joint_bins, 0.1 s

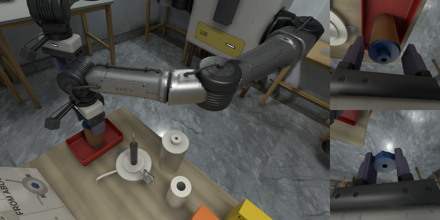R joints 91 42 -86 92 91 -94 -161, 574 -236 223, 0 0 -100, 50 -87 0, 35. L joints 84 -6 -92 50 86 -85 57, 612 -91 116, 0 0 -100, 0 -100 0, 71. Torso joints 306. Camera 761 279 581, -57 -39 -72, -66 74 12

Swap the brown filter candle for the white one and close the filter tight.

128 128 128 128 128 128 128 0 134 129 127 129 133 125 129 191 128
